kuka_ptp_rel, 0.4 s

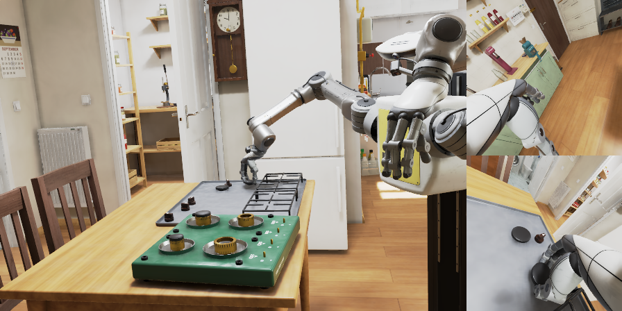R joints 80 112 -109 100 -118 54 -88, 411 -706 41, 0 0 -100, 32 -95 0, 41, tips 14 21 134, 26 79 136, 6 79 135, -11 45 61. L joints 39 129 -32 121 95 -61 58, 472 569 352, 0 0 -100, -85 -53 0, 104, tips 9 10 133, 25 -112 135, 6 -113 135, -11 -113 131. Torso joints 589. Base. Camera 960 1299 539, -23 -96 -18, -97 25 -8

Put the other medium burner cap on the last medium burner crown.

R: PTP_REL {A1 0.87, A2 1.02, A3 1.49, A4 1.22, A5 0.62, A6 2.23, A7 -1.06}
R: GRIP(26.1)
R: SET_ring({ring_x 0.0, ring_y 1.8, ring_z -0.7})
L: PTP_REL {A1 0.03, A2 0.03, A3 -0.07, A4 0.00, A5 0.02, A6 0.05, A7 -0.03}
